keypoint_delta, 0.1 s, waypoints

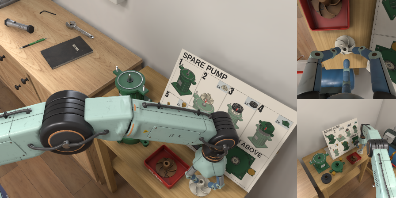R 160 788 364, -1 100 0, 98 1 18, 35, tips 0 -26 146, 22 13 146, -22 13 147. Camera 1625, -1 75 66, 100 2 0

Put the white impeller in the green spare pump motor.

R498502500496500499505500501t500500500i500500500m500500499
